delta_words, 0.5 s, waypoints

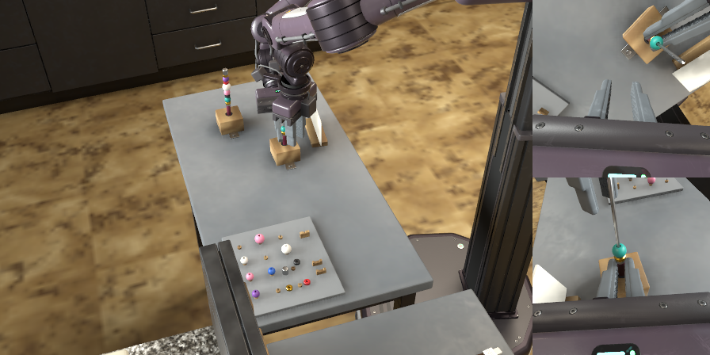R -11 1008 1258, 9 50 -86, -99 0 -11, 9. L 15 954 1187, -1 100 0, 56 0 83, 25. Base. Camera 1067, -4 67 74, 100 5 0

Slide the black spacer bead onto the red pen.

R right 0 tipaway 0 close 8 L left 5 down 21 near 159 cw 32 B500500500
